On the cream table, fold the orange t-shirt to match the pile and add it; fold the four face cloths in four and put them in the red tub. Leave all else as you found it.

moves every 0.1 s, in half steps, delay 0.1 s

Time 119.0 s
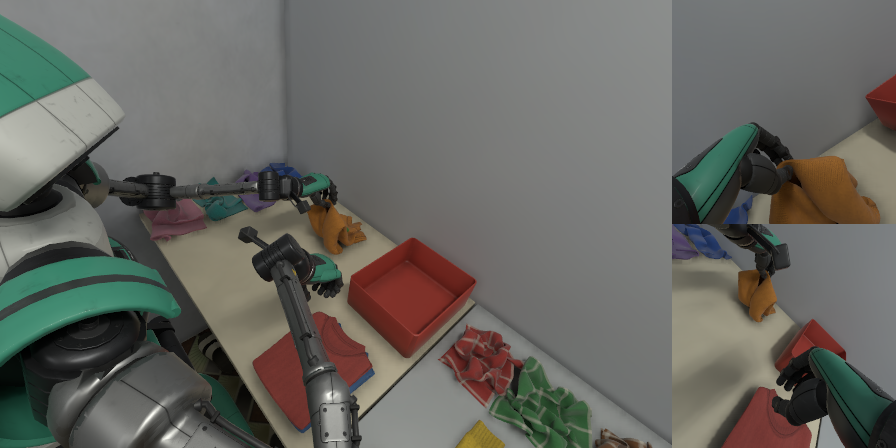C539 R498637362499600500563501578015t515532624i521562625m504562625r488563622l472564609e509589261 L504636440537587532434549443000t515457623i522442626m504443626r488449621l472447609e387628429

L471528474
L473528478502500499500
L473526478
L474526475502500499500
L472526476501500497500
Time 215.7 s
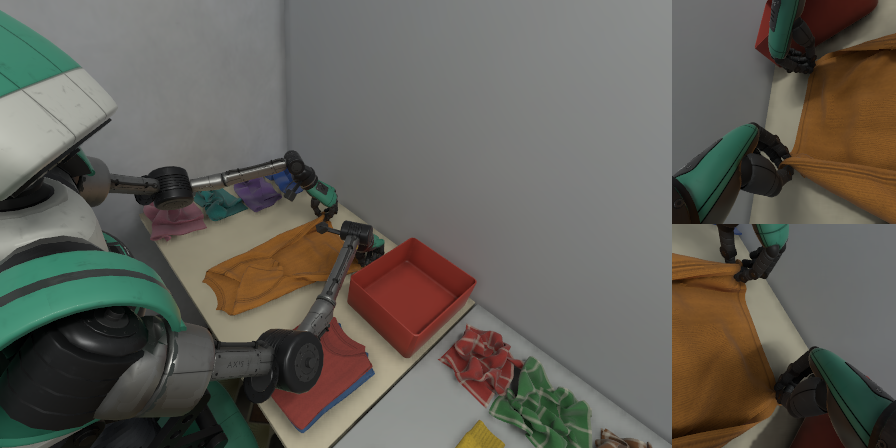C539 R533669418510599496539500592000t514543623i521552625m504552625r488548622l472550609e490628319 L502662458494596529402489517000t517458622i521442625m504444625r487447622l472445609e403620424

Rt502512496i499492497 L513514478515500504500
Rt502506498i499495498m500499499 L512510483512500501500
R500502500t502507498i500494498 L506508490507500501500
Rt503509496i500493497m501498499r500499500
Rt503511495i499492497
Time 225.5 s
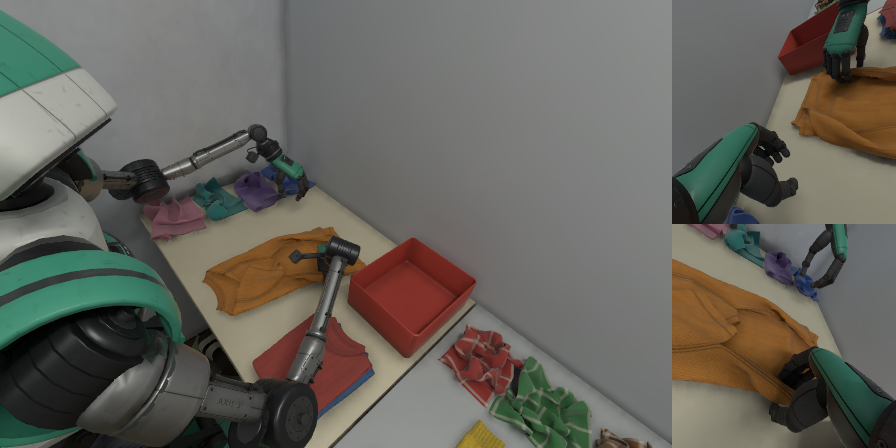C539 R504668403500600500481500598033t515525624i521572625m504574625r487571622l472572609e489635301 L475648468500600500401500515031t515476624i521430625m504430625r487430622l472428609e382620433

Rt500508499i500496500m500497500r500497500
Rt501517496i500492498m500496499r500497500l501497500
Rt501516496i500491498m500495499r500497500l501497500
Rt501511497i500493499m500495499r500497500l500497500
Rt500506498i500495499m500495499r500496500l500496500
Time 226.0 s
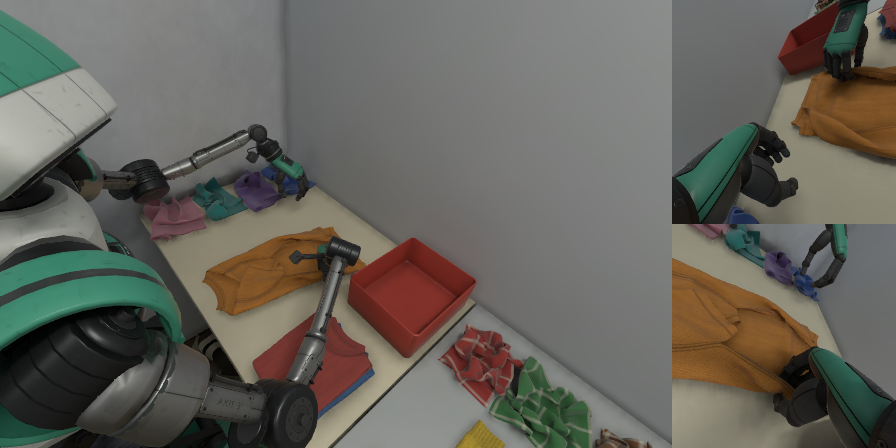C539 R505668403500600500481500598010t516540621i521563623m504568624r487567622l473568609e489635301 L475648468500600500401500515031t515476624i521430625m504430625r487430622l472428609e382620433

Ri500496500r500496500
R501498497t500503499i500496499m500496500r500496500l500496500
Rt500503500
Ri500497499m500498500r500498500l500498500
R499500498t500504500i500496500m500498500r500498500l500498500
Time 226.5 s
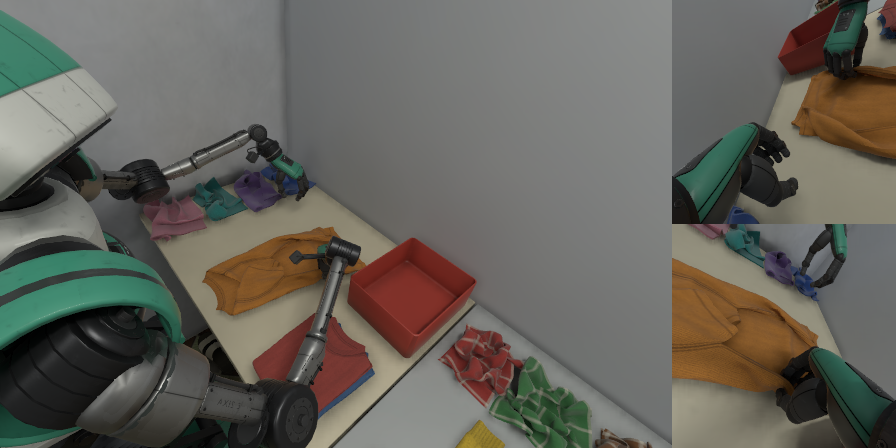C539 R505668403500600500481500598001t516544620i521559623m504562624r487561622l472563609e489635301 L475648468500600500401500515031t515476624i521430625m504430625r487430622l472428609e382620433

Rt500504499m500498500r500498500l500498500
Rt500505499i499495499m500497500r500498500l500497500
Rt501506498i499494498m500496500r500497500l500497500
Ri499493498
Rt501507497m500497499r500497500l500498500
R501500497i500492498m500497499
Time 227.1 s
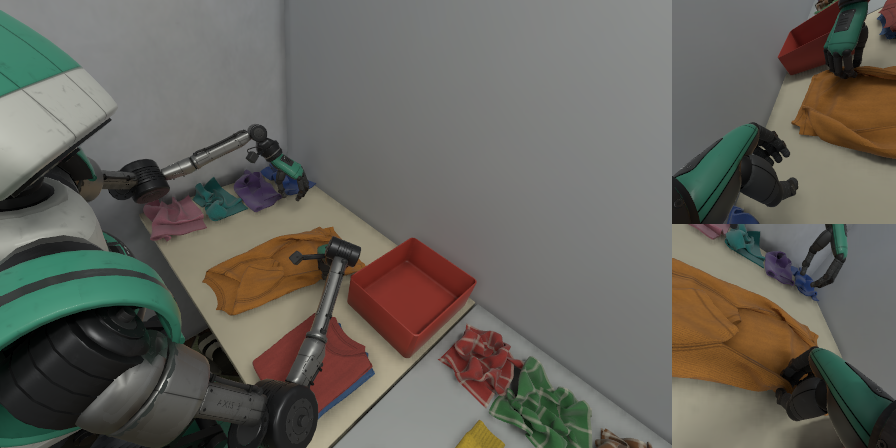C539 R505668402500600500481500598000t516544621i520559624m504559624r487557622l472559609e489636300 L475648468500600500401500515031t515476624i521430625m504430625r487430622l472428609e382620433

Rt501508497
Rl500499500
Rt501509497i500492497m500497499r500499500
Rl500499500
hold
Ri499491497r500499500l500499500
hold
Rm501497499
Rt501509496
hold
R498494501498498501500
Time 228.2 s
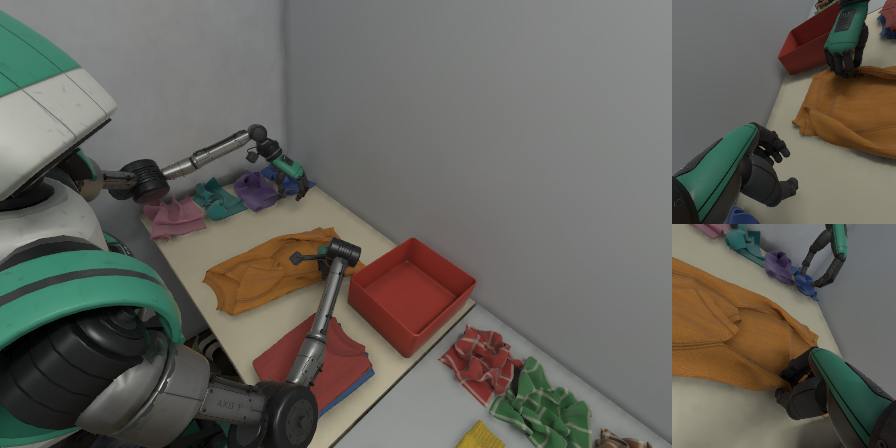C539 R505669402500600500481500598000t516544622i521558625m504557624r487554622l472556609e489636300 L475648468500600500401500515031t515476624i521430625m504430625r487430622l472428609e382620433

R497488504
R496480506497498499500
R495472507496498497500
R494466510495496498500
R494468510493494499500
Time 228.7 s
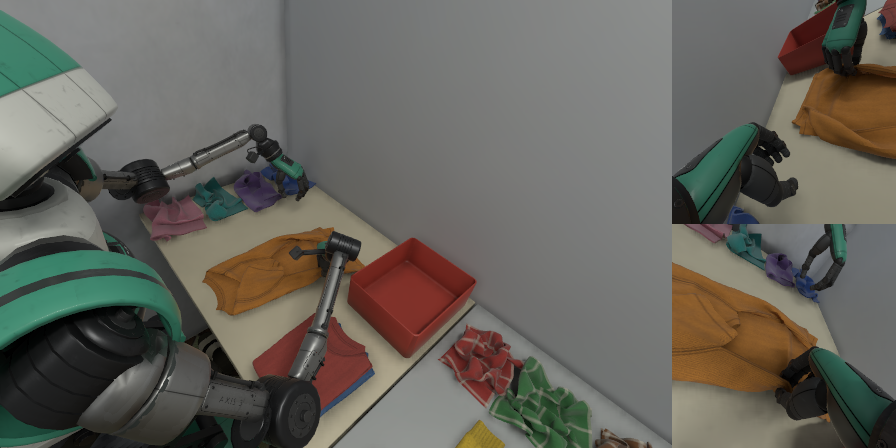C539 R504664403501600498479503598000t516544621i521558625m505557624r487554622l472556609e491634303 L475648468500600500401500515031t515476624i521430625m504430625r487430622l472428609e382620433

R493474513493494499500
R487482515492494497500
R484486521490494498500
R481488525489494496500
R480490528489494496500
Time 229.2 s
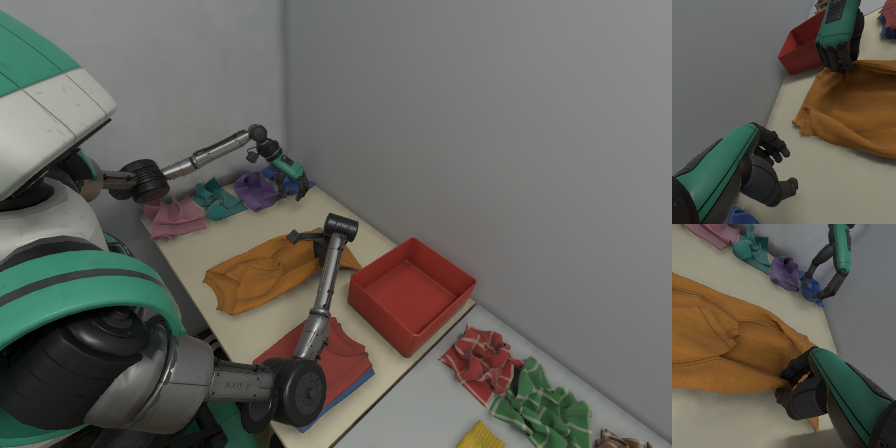C539 R501659407502599490474510596000t516544621i521558625m505557624r487554622l472556609e492630312 L475648468500600500401500515031t515476624i521430625m504430625r487430622l472428609e382620433

R480494528489494496500
R479498526487494497500
R479504526487492497500
R480510523489492496500
R480516523488494495500
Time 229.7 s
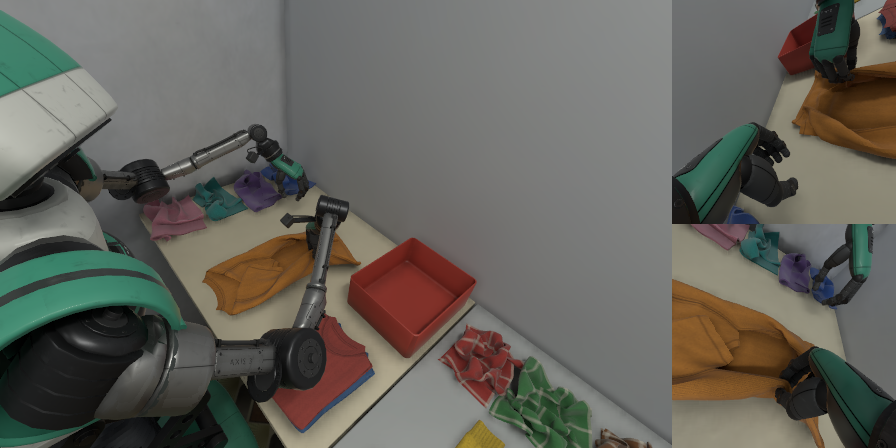C539 R497659413506598480469521593000t516544621i521558625m505557624r487554622l472556609e491626322 L475648468500600500401500515031t515476624i521430625m504430625r487430622l472428609e382620433

R482518522488494495500
R482520522489494496500
R487516518492496497500
R490514512495498498500
R494508505498498496500
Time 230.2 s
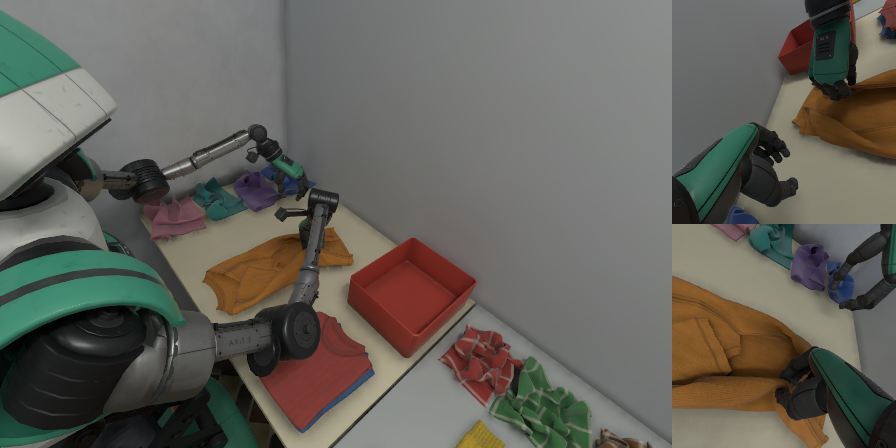C539 R493663418510595472465530589000t516544621i521558625m505557624r487554622l472556609e488623330 L475648468500600500401500515031t515476624i521430625m504430625r487430622l472428609e382620433

hold
R498500501
hold
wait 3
R500498500501500502500
R500500500
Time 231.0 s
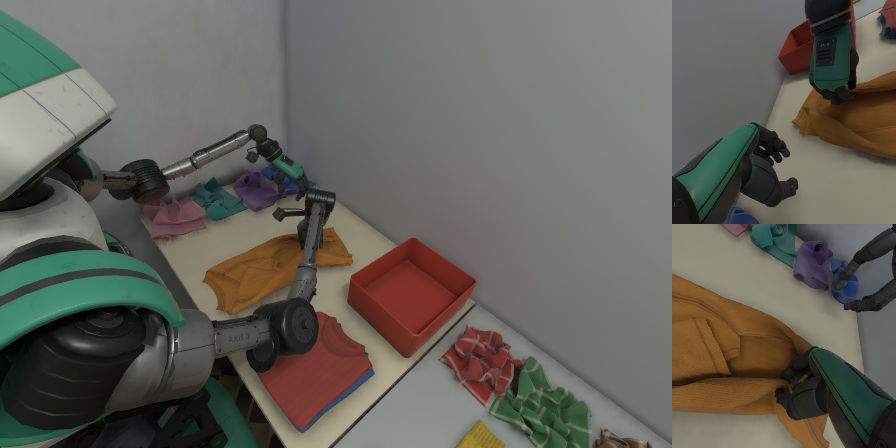C539 R492664419511595472465531589000t516544621i521558625m505557624r487554622l472556609e487623331 L475648468500600500401500515031t515476624i521430625m504430625r487430622l472428609e382620433

R500500500504500503500t500505498i500493498m500499500r500501500l500501500
R498502501505500502500t499495502i500499500m500502501r500505500l500505500
R498502501508500503500t499486503i500506500m499507501r500508499l500507500
R498502501508500503500t499488503i500503501m499504501
R500502500509500504500t499486501i500509500m500508500r500509500l500508500
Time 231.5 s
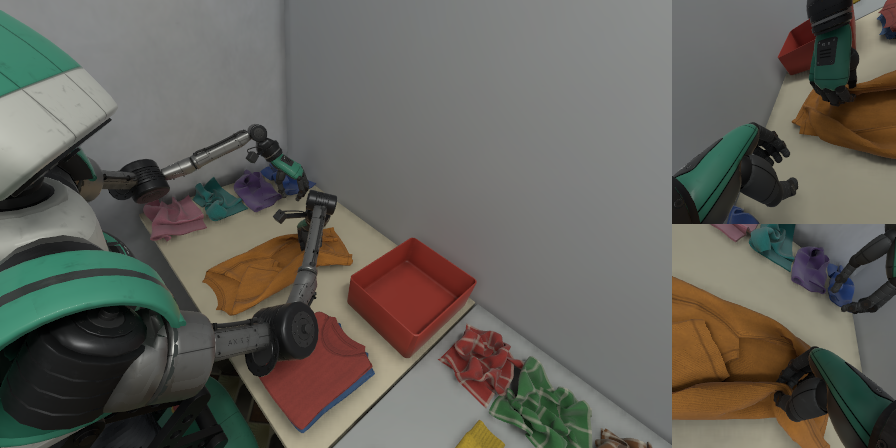C539 R492665419509597476464526590013t515534624i521562625m504562625r487561621l472563609e488624329 L475648468500600500401500515031t515476624i521430625m504430625r487430622l472428609e382620433

R499502503509500504500t500496500i500502500m500501500r500503500l501503500
R499502503511500504500t500494500i500506500m500506500r500506500l501507500
R497502504511500504500t500495500i500505500m500505500r500505500l500506500
R496502504511502504500
R493500508512502505500
